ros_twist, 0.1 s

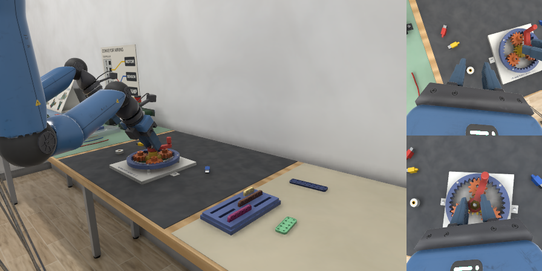R 511 -74 77, 57 7 -82, 12 -99 -1, 30. L 532 134 139, 45 -31 -84, -57 -82 0, 39. Base. Camera -119 -811 360, 75 61 -26, 63 -78 -4

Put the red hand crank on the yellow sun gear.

right_twist: {linear: {x: 0.002, y: 0.000, z: -0.010}, angular: {x: 0.00, y: 0.00, z: 0.00}}
right_gripper: {position: 0.000}
left_twist: {linear: {x: 0.000, y: 0.000, z: 0.000}, angular: {x: 0.00, y: 0.00, z: 0.00}}
left_gripper: {position: 0.039}
cmd_vel: {linear: {x: 0.000, y: 0.000}, angular: {z: 0.00}}
